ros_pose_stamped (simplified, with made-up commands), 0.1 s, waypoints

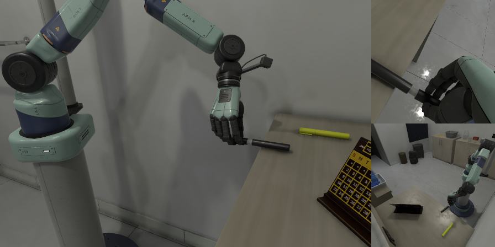R 183 605 14, -2 26 -97, 88 -45 -14, 13, tips 15 33 124, 21 60 125, 4 60 125, -12 54 122, -28 57 109. Camera 803 472 326, -92 -1 -39, 1 100 -4
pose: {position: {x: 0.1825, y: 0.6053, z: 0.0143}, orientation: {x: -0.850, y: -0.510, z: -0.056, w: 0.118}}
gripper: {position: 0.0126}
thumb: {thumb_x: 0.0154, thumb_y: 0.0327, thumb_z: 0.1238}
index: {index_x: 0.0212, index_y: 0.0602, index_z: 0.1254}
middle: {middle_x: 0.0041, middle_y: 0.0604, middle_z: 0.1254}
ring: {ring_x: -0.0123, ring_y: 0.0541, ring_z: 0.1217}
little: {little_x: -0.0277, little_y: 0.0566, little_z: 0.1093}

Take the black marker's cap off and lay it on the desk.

pose: {position: {x: 0.1826, y: 0.6052, z: 0.0143}, orientation: {x: -0.849, y: -0.510, z: -0.063, w: 0.122}}
gripper: {position: 0.0000}
thumb: {thumb_x: 0.0162, thumb_y: 0.0445, thumb_z: 0.1200}
index: {index_x: 0.0203, index_y: 0.0540, index_z: 0.1235}
middle: {middle_x: 0.0042, middle_y: 0.0559, middle_z: 0.1234}
ring: {ring_x: -0.0123, ring_y: 0.0545, ring_z: 0.1217}
little: {little_x: -0.0276, little_y: 0.0573, little_z: 0.1094}
